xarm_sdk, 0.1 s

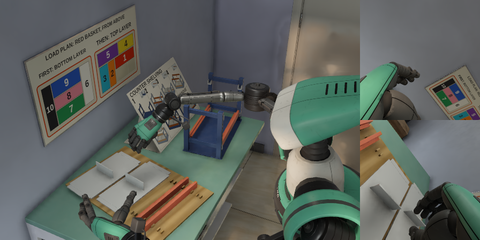R 603 -337 955, 37 -19 -91, 54 84 5, 22, tips 15 29 124, 21 65 126, 4 66 125, -13 66 121, -27 68 109. L 572 186 1191, 17 -98 5, -98 -17 6, 96, tips 15 12 123, 21 -106 124, 4 -106 125, -13 -107 122, -28 -104 102. Base. Camera 314 899 1886, 9 -84 -54, -99 -10 -2
right.set_servo_cartesian([602.6, -337.3, 955.2, 176.8, 24.4, 145.7])
right.set_gripper_position(195)
right.move_thumb(15.1, 28.5, 124.1)
right.move_index(21.2, 65.2, 125.6)
right.move_middle(3.9, 65.8, 125.4)
right.move_ring(-12.8, 65.7, 121.2)
right.move_little(-27.4, 67.6, 108.7)
left.set_servo_cartesian([572.4, 185.9, 1191.4, 53.4, -85.6, 46.2])
left.set_gripper_position(850)
left.move_thumb(15.1, 12.0, 123.1)
left.move_index(21.1, -105.6, 124.2)
left.move_middle(4.0, -106.2, 125.3)
left.move_ring(-12.6, -106.9, 121.5)
left.move_little(-28.1, -104.4, 102.2)
base.move(0.0, 0.0, 0.0)

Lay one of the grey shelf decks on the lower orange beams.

right.set_servo_cartesian([610.7, -291.5, 927.5, 178.9, 25.0, 152.0])
right.set_gripper_position(192)
right.move_thumb(15.3, 28.7, 124.3)
right.move_index(21.2, 65.0, 125.2)
right.move_middle(4.0, 65.9, 125.0)
right.move_ring(-12.8, 65.6, 121.2)
right.move_little(-27.4, 68.2, 108.7)
left.set_servo_cartesian([572.4, 186.0, 1191.1, 53.3, -85.6, 46.3])
base.move(0.1, 0.1, 0.0)
